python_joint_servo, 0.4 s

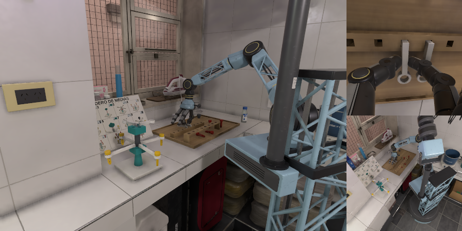R joints 24 56 53 90 -41 61 -78, 761 147 54, -10 11 -99, -45 88 14, 7, tips 0 -15 176, 30 124 158, 0 15 178, -30 123 158. Torso joints 502. Base. Camera -502 727 503, 90 -34 -27, -35 -94 1
arm.servo_j([0.420, 0.982, 0.933, 1.570, -0.709, 1.061, -1.364])
arm.gripper.move(0.007)
arm.move_thumb(0.000, -0.015, 0.176)
arm.move_index(0.030, 0.124, 0.158)
arm.move_middle(0.000, 0.015, 0.178)
arm.move_ring(-0.030, 0.123, 0.158)
torso.move(0.502)
base.move(0.000, 0.000, 0.000)

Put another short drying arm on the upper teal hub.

arm.servo_j([0.436, 0.947, 0.972, 1.554, -0.684, 1.116, -1.372])
arm.gripper.move(0.000)
arm.move_thumb(0.000, 0.002, 0.169)
arm.move_index(0.030, 0.111, 0.168)
arm.move_middle(0.000, -0.011, 0.166)
arm.move_ring(-0.030, 0.111, 0.168)
